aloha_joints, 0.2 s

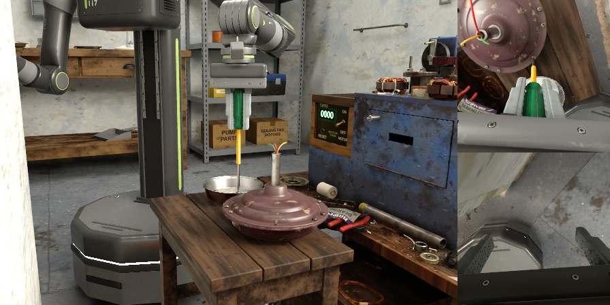R joints 8 3 107 3 -115 3, 424 -234 624, 0 0 -100, 0 -100 0, 110. L joints 7 51 89 50 -96 -165, 429 520 660, 0 1 -100, 24 -97 -1, 20. Torso joints 572. Camera 1217 816 778, -91 -36 -21, -37 93 0
[0.118, 0.887, 1.553, 0.879, -1.669, -2.886, 0.19, 0.140, 0.045, 1.874, 0.053, -2.007, 0.051, 1.00, 0.572]

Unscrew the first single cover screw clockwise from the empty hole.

[0.119, 0.877, 1.537, 0.869, -1.663, -2.680, 0.00, 0.141, 0.045, 1.874, 0.052, -2.007, 0.051, 1.00, 0.572]
